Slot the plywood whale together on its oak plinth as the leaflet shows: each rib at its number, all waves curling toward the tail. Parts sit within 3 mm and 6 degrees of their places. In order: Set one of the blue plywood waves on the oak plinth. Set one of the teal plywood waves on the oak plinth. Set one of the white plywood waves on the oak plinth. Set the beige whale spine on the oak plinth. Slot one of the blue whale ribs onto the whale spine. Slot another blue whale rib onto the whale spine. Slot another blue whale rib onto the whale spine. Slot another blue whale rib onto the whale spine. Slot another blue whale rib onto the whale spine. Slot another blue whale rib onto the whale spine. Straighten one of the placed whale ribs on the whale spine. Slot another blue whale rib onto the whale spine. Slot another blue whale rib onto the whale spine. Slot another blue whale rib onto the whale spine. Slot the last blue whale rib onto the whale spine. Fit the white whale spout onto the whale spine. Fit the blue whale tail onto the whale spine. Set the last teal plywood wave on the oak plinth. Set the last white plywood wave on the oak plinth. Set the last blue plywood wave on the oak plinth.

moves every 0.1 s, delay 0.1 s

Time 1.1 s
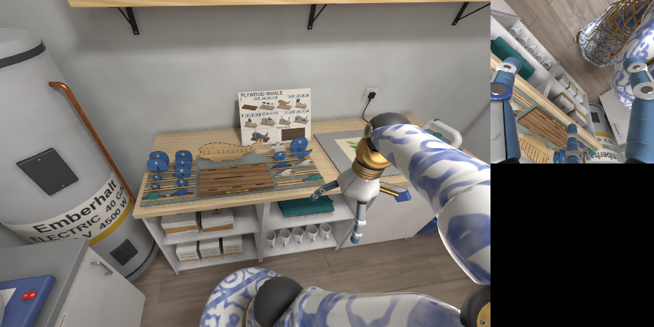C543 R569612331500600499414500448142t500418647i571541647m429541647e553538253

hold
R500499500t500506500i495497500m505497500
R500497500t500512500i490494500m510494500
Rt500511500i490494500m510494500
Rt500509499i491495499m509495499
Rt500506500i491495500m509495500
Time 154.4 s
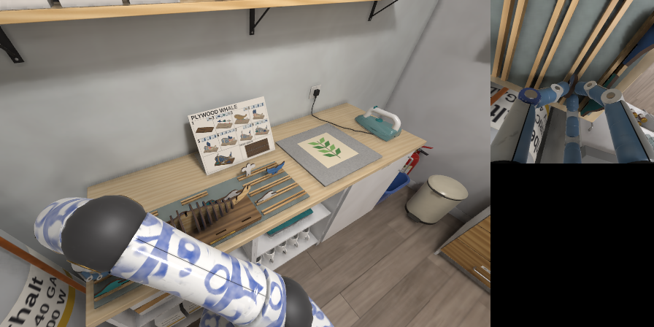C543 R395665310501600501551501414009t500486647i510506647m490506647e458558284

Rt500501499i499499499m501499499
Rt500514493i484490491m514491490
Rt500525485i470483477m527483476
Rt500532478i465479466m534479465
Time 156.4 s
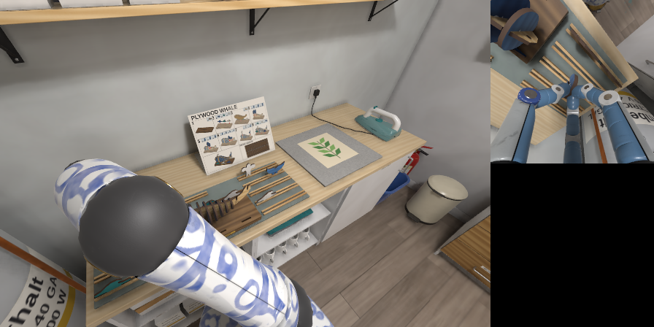C543 R420636325501600501424501435000t500489645i504504644m495504645e477541278

R535485521500545499500
R535487521500545500500e512494498
R536489521501544500500
R536490521501544499500
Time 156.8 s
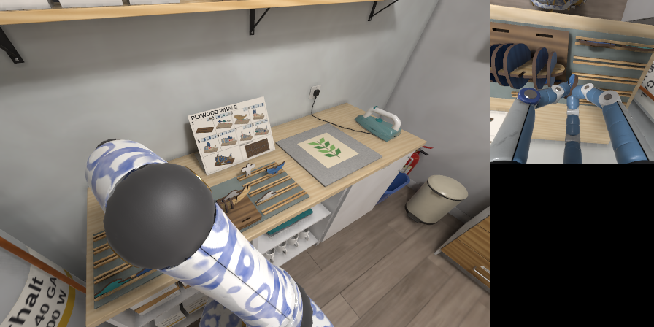C543 R436629335501600500400501504000t500489645i504504644m495504645e486536278

R537492522500545499500
R536494522500545500500
R536495522500545500500e501500501
R537497522500545500500e496502501
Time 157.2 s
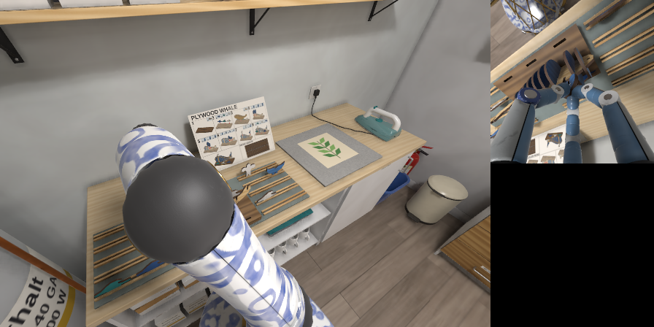C543 R450626344501600500419501559000t500489645i504504644m495504645e489535279

R537499522500544499500
R537500522501544499500
R537502522501545499500
R536504521501545500500e484509509
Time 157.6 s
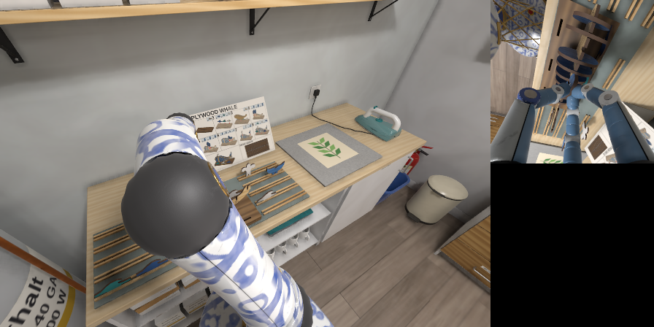C543 R465625353501600499473501596000t500489645i504504644m495504645e487536280

R536507522501545500500e480511513
R536510521501544500500e480513518
R536512521500544500500e480515522
R534516520501544500500
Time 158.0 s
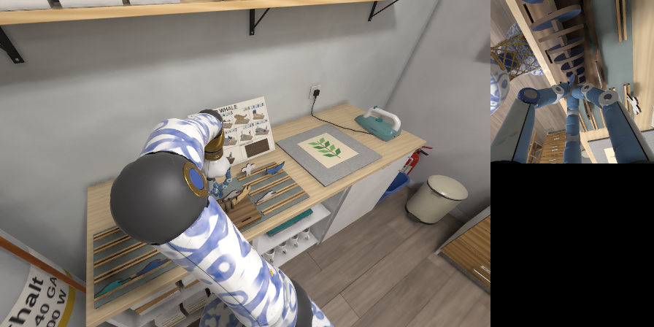C543 R482629364500600499546501589000t500489645i504504644m495504645e477542289

R531519519501542499500
R521518513501530499500
R512516507501516500500
R505509502501506500500
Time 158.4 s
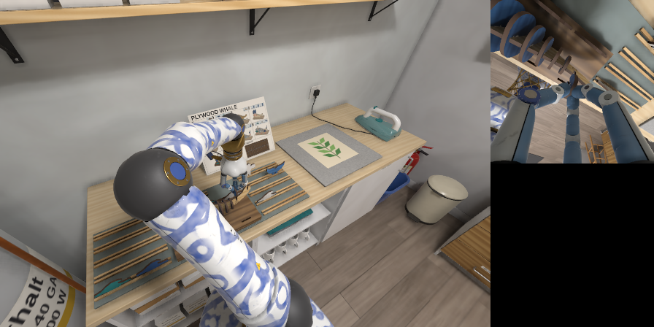C543 R493635370500600499583500556000t500489645i504504644m495504645e472547296

R501503500500502500500
hold
hold
hold
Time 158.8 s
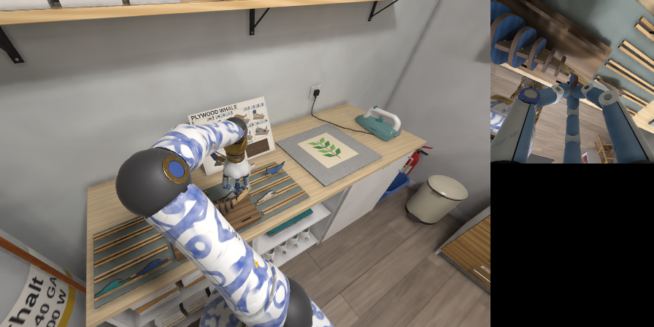C543 R494638371500600499586500550000t500489645i504504644m495504645e471549298

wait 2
R500503500501499500500
R500507500501498499500
R500512501500498499500
R499515501
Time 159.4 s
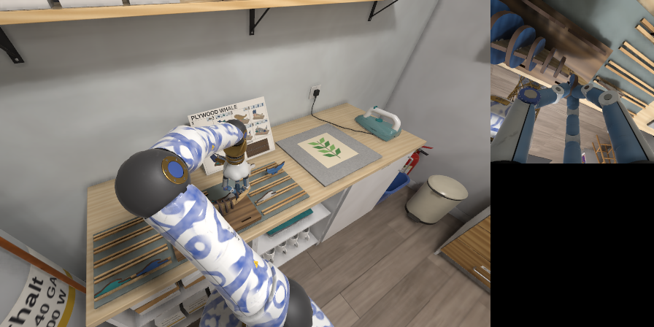C543 R494640371501600500585499552000t500489645i504504644m495504645e471549298

R500514500
R500511499
R500507500
hold
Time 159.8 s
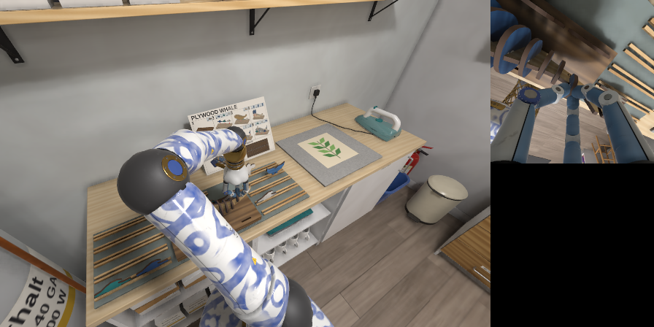C543 R494646371501600500585499553000t500489645i504504644m495504645e470551300

R500500500
hold
hold
Rt500523486i474484477m527483476
Rt500508496i490494494m510494494
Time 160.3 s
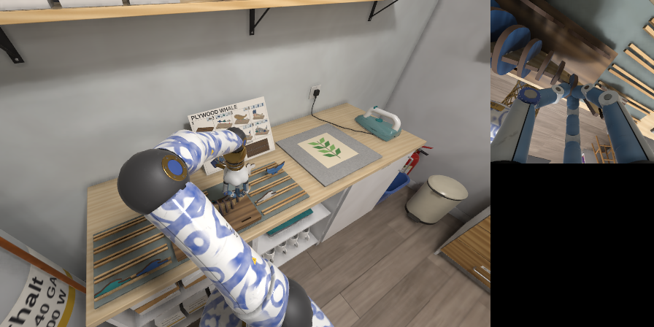C543 R494646371501600500585499552000t500489645i504504644m495504645e470551300

Rt500499500i501500500m499500500
Rt500499500m499501500
Rt500499499i501501499m499501499
Rt500499499i501501499m498501500
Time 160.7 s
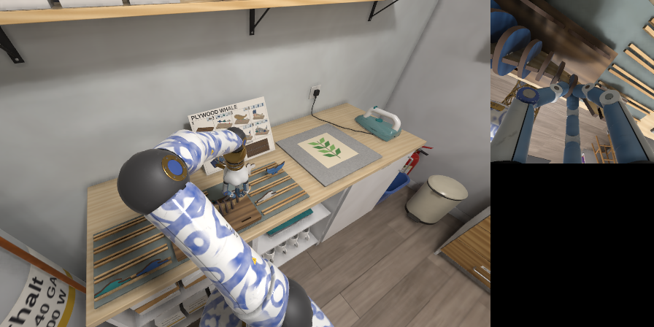C543 R494646371501600500585499552004t500486646i506505645m493505646e470551300

Rt500498499i502502500m497502500
Rt500498499i502501500
Rm497502500
Rt500501500m497502501
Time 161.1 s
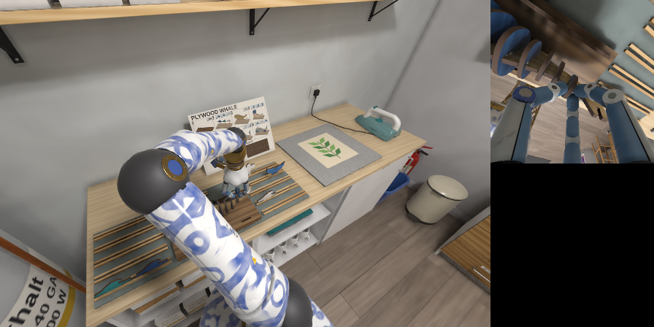C543 R494646371501600500585499552009t500483645i509507645m491506645e470551300

Rt500502500
Rm498502501
hold
hold
R500491501500496500500t500495501i507503501m490506502e500499497
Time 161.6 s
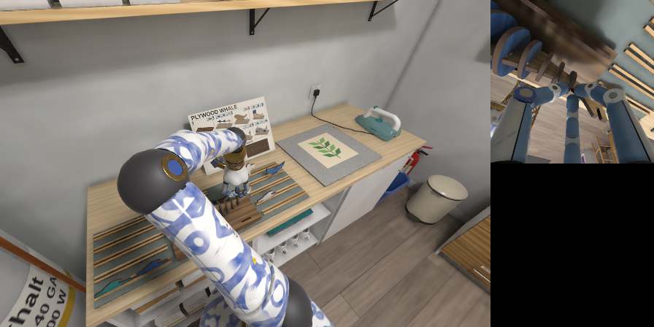C543 R494646371501600500585499552009t500485645i509507645m490506645e470551300

R501481503500492500500i508503501m488507502
R502473509500484500500t500495501i507503501m492504501
R504471517500477500500i504502501m498500500
R506476526499474500500
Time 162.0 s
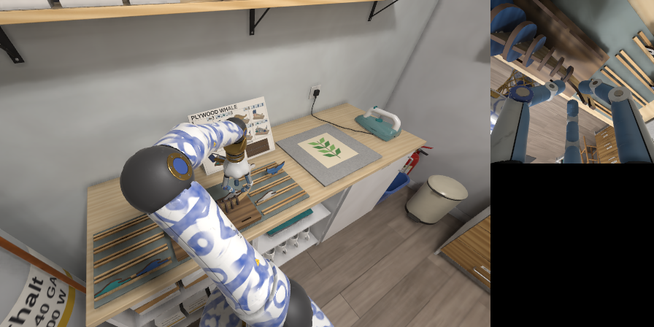C543 R495636375501600500571499570026t500479646i517510646m480512647e474547300

R507484532499473500500t500499501i502500501
R508494536500473500500m501499500
R508500537500473500500
R508505537500474500500e508516534
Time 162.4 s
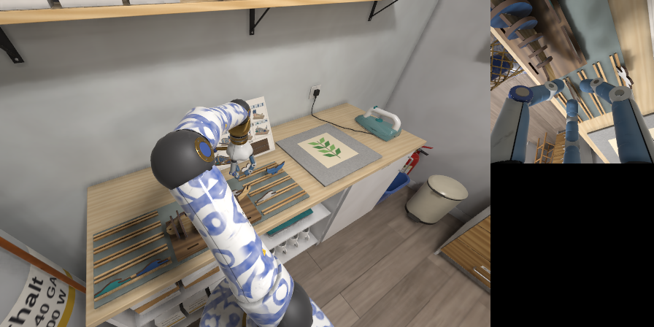C543 R497632388501600499543500590027t500478647i518510647m481511646e479549310

R508509538501473501500e509518534
R508512537501473501500
R508514536501473500500
R507516535501474500500
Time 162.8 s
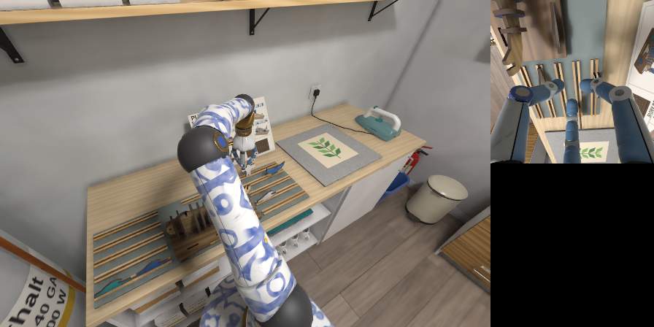C543 R501637406501600499499501600027t500478647i518510647m481511646e484558328

R507517534501473501500
R507519533501473501500
R507520531501475501500
R505519523501481500500
